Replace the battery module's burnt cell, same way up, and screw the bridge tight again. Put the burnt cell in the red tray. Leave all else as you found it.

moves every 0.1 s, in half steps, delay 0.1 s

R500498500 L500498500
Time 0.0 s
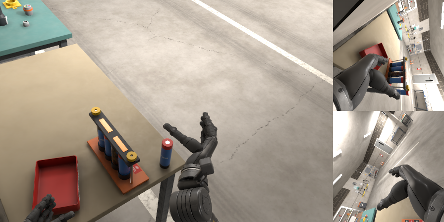C544 R526633380453492588587512548096t515488623i521606624m504606625r487607622l472604602e563697295 L444687346561494579570459442096t515512623i521394624m504394625r487393622l472396602e407718230

hold
Li501500500r500511501l500502501
Li502500500m501500500r500542494l502524507
Lm502500500r502563467l506554496
Lr503549448l507560467
Li501500500l505536455
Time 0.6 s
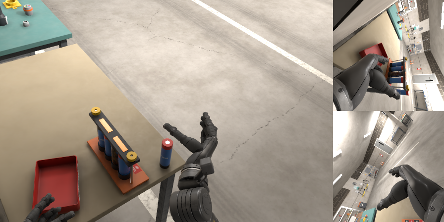C544 R526633380453492588587512548096t515488623i521606624m504606625r487607622l472604602e563697295 L444687346561494579570459442096t515512623i523395624m505394625r488440612l475426609e407718230

Ll501509466
Ll500499485
Lr500500498l500499496
Lr500499496l500499498
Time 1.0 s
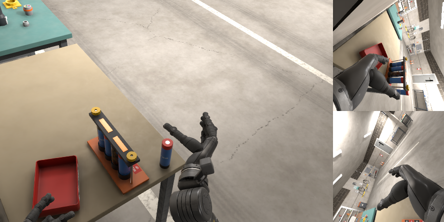C544 R526633380453491588587512548096t515488623i521606624m504606625r487607622l472604602e563697295 L444687346561494579570459442096t515512623i524395624m506394625r490461570l479462561e407718230

Ri501500500r500489501l500498501
Ri502500500m501500500r500458494l502476507
Rm502500500r502437467l506446496
Rm502500500r503452448l507440467
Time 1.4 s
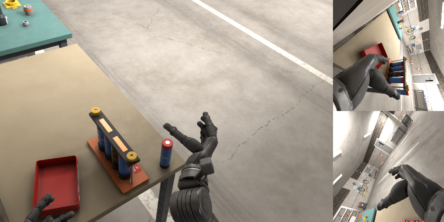C544 R526633380453491588587512548096t515488623i522605624m504606625r487588622l472596606e563697295 L444687346561494579570459442096t515512623i524395624m506394625r490460567l478461560e407718230

Ri501500500l504464455
Rl501491466
Rl500501488
Ri500498501r500500495l501501494 Li500502501
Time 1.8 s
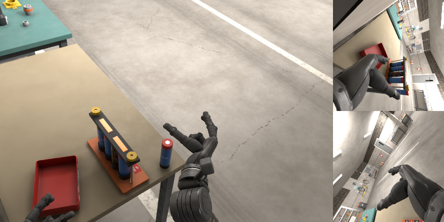C544 R526633380453492588587512548096t515488623i524605624m506606625r490540571l478538563e563697295 L444687346561494579570459442096t515512623i524395624m506394625r490460567l478461560e407718230

R500502492488498503500t500506501i500491501m500494500 L504494500501496516500t500494501i500509501m500506500
R501508478472494506500t500511501i500486501m500488500 L514484499500492540500t500489501i500514501m500512500e498504532
R500512464456490508500t500511501i500488500m500488500 L522474499499490560500t500489501i500512500m500512500e491502557
R500516460448488509500t500506500i500497500m500490500 L524472501500490570500t500494500i500503500m500510500e497502564
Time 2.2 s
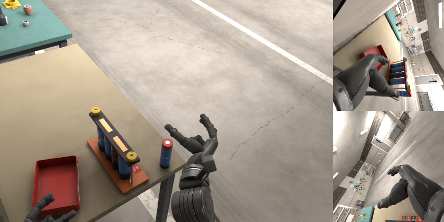C544 R526635377451501587585520548084t515496624i524593626m506597625r490540566l479539559e562694298 L446686346559504581578473444084t515504624i524407626m506403625r490460567l478461560e407719236

R500514458444488509500t500505500i500498500m500495500 L526470501498492572500t500495500i500502500e510502566
R500516458444490509500t500502500i500499500m501500500e497450546 L528472500498494572500t500498500i500501500m501500500e514502567
R496510462452490507500t500513501i500493500m500495500r500501498l500500499e562416535 L524474501498498566500t500487501i500507500m500504500r500500498l501500498e511498563
R498512468458492506500t500503500i500499500m500498500r500501500l500500501e617392512 L520478501495500556500t500497500i500501500m500501500r500500499l501500500e507496554
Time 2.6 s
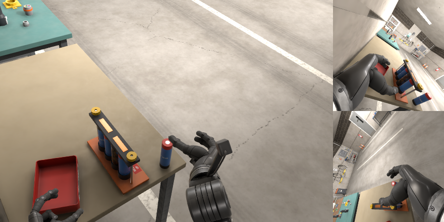C544 R525639368443528577580543543073t515502624i524590626m507591625r490540566l479539559e565683307 L450681347545532583585514449073t515498624i524410626m506409625r490460566l478461560e409719249

R505512474462496504500t500510500i500496500m500494500r500500499l500500499e614392496 L518480499495500546500t500490500i500503500m500506500r500500499l500500499e503494550
R507514474460498506500t500496500i500502500m500501500r500500501l500500501e588400491 L520482499495502546500t500504500i500498500m500499500r500500501l500500501e493488558
R502516468454496506500t500496500i500502500e570402492 L522480501493504556500t500504500i500498500e484480577
R500516464448496507500e558406491 L522476503491506565500e493476585
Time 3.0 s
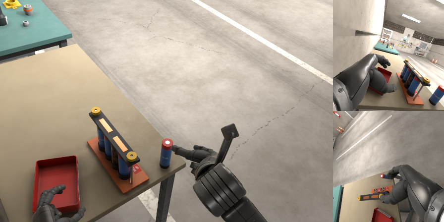C544 R526643362440545566577556532065t515508625i524587626m506587625r490540566l479539559e584662306 L454678347531549581575540447065t515492625i524412626m506412625r490460566l479461559e408716261

R500514466450496505500e542418492 L522476503489506565500e506476578
R500512472460498504500e526442493 L520482501489506553500e511480557
R499506484476498503500e512468495 L512488499494506530500e508488534
Le503496512
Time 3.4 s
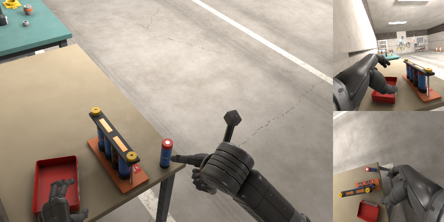C544 R526646356437560550574565516069t515505625i524589626m506589625r490540566l479539560e590651305 L457675347512562577553562442070t515495625i524411626m506411625r490460566l479461560e409713272

hold
L496496498500500500500
hold
R498498498
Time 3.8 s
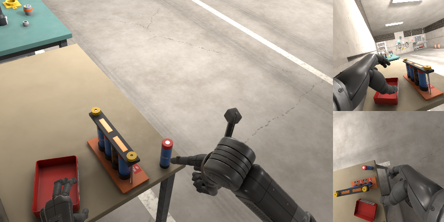C544 R526646355436562547574566513069t515505625i524589626m506589625r490540566l479539560e590650304 L458675347510564576549563440070t515495625i524411626m506411625r490460566l479461560e410712274

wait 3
R496496498 L498498498
hold
hold
R496498498
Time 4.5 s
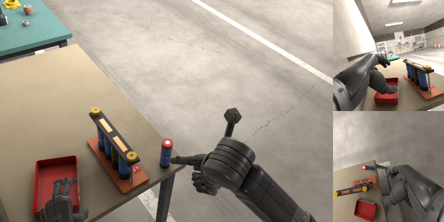C544 R525646355436561547574566514069t515505625i524589626m506589625r490540566l479539560e590649305 L458675347510564576549563440070t515495625i524411626m506411625r490460566l479461560e410712274

hold
R498498498
B501498501
B503494502
B506488504
B509483506
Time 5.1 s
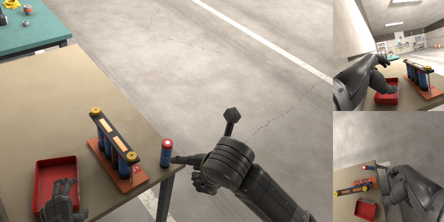C544 R526646356436562546574566514069t515505625i524589626m506589625r490540566l479539560e592650307 L459674347510564576550563440070t515495625i524411626m506411625r490460566l479461560e412712275

B512477508
B515472510
B517467512
B519463514
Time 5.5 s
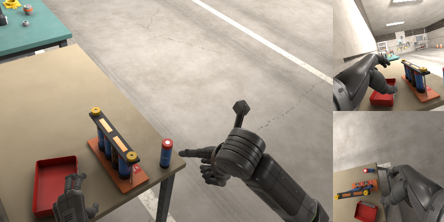C544 R534646363435562545573566516069t515505625i524589626m506589625r490540566l479539560e601650317 L466675353508564576551563442070t515495625i524411626m506411625r490460566l479461560e422712279

B522458516
L500498500 B525454517
B526451518
B528448519
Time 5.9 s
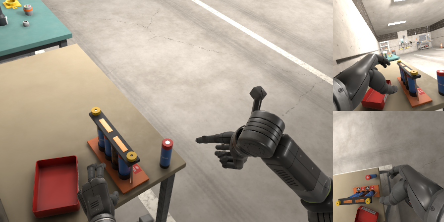C544 R546646376433562541573566520069t515505625i524589626m506589625r490540566l479539560e617649334 L479674363504564577554563444070t515495625i524411626m506411625r490460566l479461560e440712288

B529445520
B531441521
B532439523
B533438523
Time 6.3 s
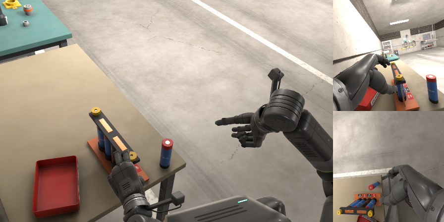C544 R561646394430562537571566524069t515505625i524589626m506589625r490540566l479539560e635649357 L495674376499564577557563448070t515495625i524411626m506411625r490460566l479461560e461712300

B534437523
B534437523
B534436524
B534437523
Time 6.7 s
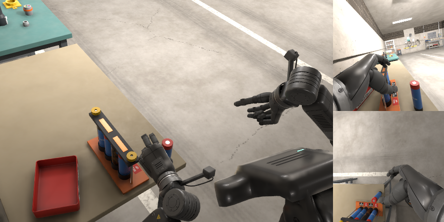C544 R577646416428561532569566529069t515505625i524589626m506589625r490540566l479539560e653650385 L513674394494564576561563452070t515495625i524411626m506411625r490460566l479461560e484712314

B534437523
B533438523
B532440522
B531442521
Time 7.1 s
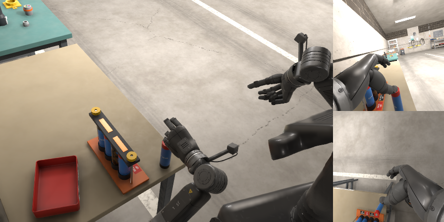C544 R591646439426561527567566534069t515505625i524589626m506589625r490540566l479539560e669649412 L529674412488564576564563456070t515495625i524411626m506411625r490460566l479461560e505712330

B529445520
B528448519
B526451518
B524455517
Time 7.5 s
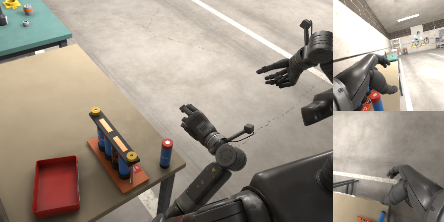C544 R602646459424561522565566538069t515505625i524589626m506589625r490540566l479539560e680649436 L541675428484564575566563460070t515495625i524411626m506411625r490460566l479461560e522712345

B522458515
B519464513
B516468512
B514473510
